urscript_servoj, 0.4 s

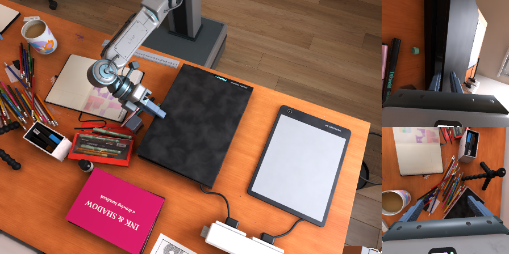R joints 41 7 78 21 -108 88, 720 -247 948, 19 25 -95, 97 9 22, 110. L joints 32 -10 60 -58 -95 1, 665 288 811, 1 76 -65, 0 65 76, 22. Torso joints 783. Camera 969 563 1622, -34 -19 -92, -40 92 -4
servoj([0.7187, 0.1149, 1.3658, 0.3659, -1.8819, 1.5333]) # right
rq_move(0) # right
servoj([0.5587, -0.1828, 1.0542, -1.0197, -1.6592, 0.0210]) # left
rq_move(204) # left
set_torso([0.783])

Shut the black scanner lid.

servoj([0.5627, -0.2112, 1.0149, -1.0497, -1.6638, 0.0608]) # left
rq_move(213) # left
